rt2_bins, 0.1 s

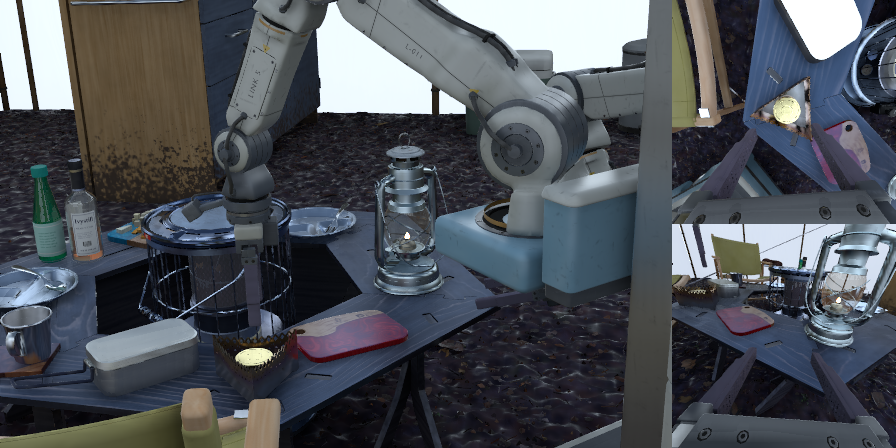R 637 -40 334, 71 64 -28, 67 -74 0, 80. L 643 397 425, 0 0 -100, 89 -45 0, 80. Camera -502 887 980, 83 -46 -33, -50 -87 -5

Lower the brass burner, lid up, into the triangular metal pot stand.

0 128 128 128 128 128 128 0 124 125 131 128 128 128 1
